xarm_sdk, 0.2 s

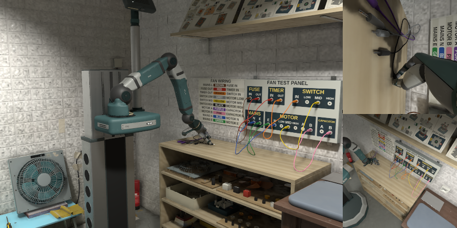R 124 590 15, 51 36 -78, -58 82 0, 1, tips 15 34 125, 16 55 126, 7 45 63. Base. Camera 1424 -802 457, -76 63 -14, 64 77 -1
arm.set_servo_cartesian([123.9, 590.4, 14.6, -180.0, 38.6, -144.9])
arm.set_gripper_position(7)
arm.move_thumb(14.8, 34.4, 124.8)
arm.move_index(16.1, 55.3, 125.5)
arm.move_middle(6.5, 45.2, 62.7)
base.move(0.0, 0.0, 0.0)

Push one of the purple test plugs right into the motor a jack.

arm.set_servo_cartesian([130.4, 592.8, 12.0, -180.5, 46.7, -141.2])
arm.set_gripper_position(0)
arm.move_thumb(17.1, 45.4, 121.7)
arm.move_index(17.9, 46.4, 122.3)
arm.move_middle(6.5, 45.1, 62.5)
